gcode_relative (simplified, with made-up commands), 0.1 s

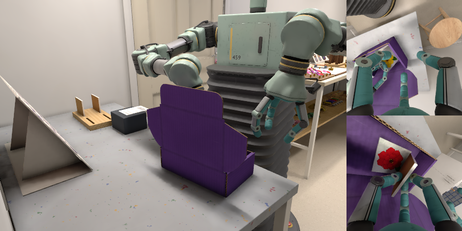R 516 100 86, 4 47 -88, 7 88 47, 2, tips 0 -13 146, 4 5 145, -7 5 143. L 493 239 163, 7 -18 -98, 4 98 -18, 64, tips 0 40 147, 35 -20 147, -35 -20 147. Base. Camera 1099 415 416, -74 -59 -33, -62 79 -3

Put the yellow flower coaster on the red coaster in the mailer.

T1 G91 G1 X-0.2 Y-0.8 Z-0.4 A0.0 B0.0 C0.0 S1.0
T1 M100 (thumb) 0.5 -2.5 1.5
T1 M100 (index) 1.0 2.5 1.5
T1 M100 (middle) -1.3 1.5 2.0
T2 G91 G1 X0.0 Y0.0 Z0.0 A0.0 B0.0 C0.0 S63.7
